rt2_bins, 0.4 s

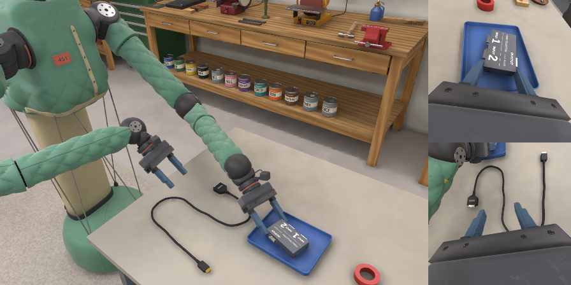R 769 -133 926, 73 6 -68, 8 -100 -1, 62. L 1097 -82 846, 78 -29 -55, -35 -94 0, 65. Camera 1392 -730 1650, -50 65 -57, 82 57 -6

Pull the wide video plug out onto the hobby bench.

0 128 128 128 128 128 128 112 128 128 127 128 128 128 71
